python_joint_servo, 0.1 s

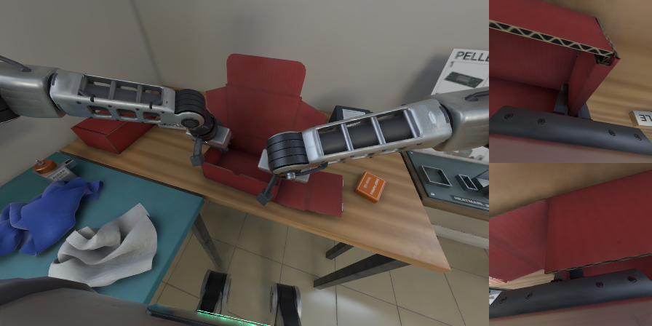R joints 95 19 -110 117 -123 85 -62, 425 -52 23, 51 -12 -85, 24 97 0, 2. L joints 98 44 -111 112 66 -60 63, 488 149 30, 42 -10 -90, 24 97 1, 10. Torso joints 270. Base. Head 9 48. Camera 116 12 392, 66 10 -74, 16 -99 0
right.servo_j([1.656, 0.326, -1.915, 2.035, -2.150, 1.482, -1.090])
right.gripper.move(0.002)
left.servo_j([1.708, 0.771, -1.932, 1.959, 1.151, -1.054, 1.092])
left.gripper.move(0.010)
torso.move(0.270)
base.move(0.000, 0.000, 0.000)
head.move(0.156, 0.838)

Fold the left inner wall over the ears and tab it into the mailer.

right.servo_j([1.654, 0.329, -1.921, 2.037, -2.158, 1.478, -1.091])
right.gripper.move(0.000)
left.servo_j([1.667, 0.756, -1.947, 1.939, 1.120, -1.029, 1.107])
left.gripper.move(0.008)
torso.move(0.269)
head.move(0.159, 0.836)
